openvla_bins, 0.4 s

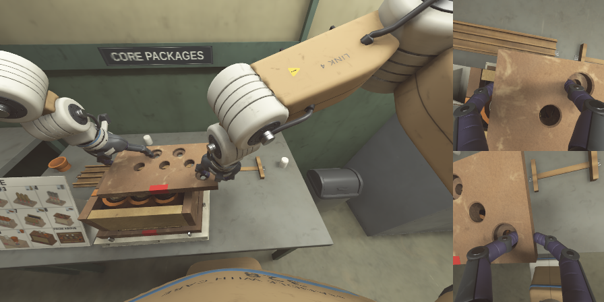R -34 75 452, -19 40 90, 97 23 11, 19, tips 0 -22 146, 0 14 147. L -315 26 497, -3 35 93, 96 -24 12, 101, tips 0 62 146, 0 -56 147. Base. Camera 688, 0 -68 -74

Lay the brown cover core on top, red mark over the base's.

128 128 128 128 128 128 10 128 128 128 128 128 128 128 128 128 128 128 128 174 128 128 128 128 128 128 104 190 126
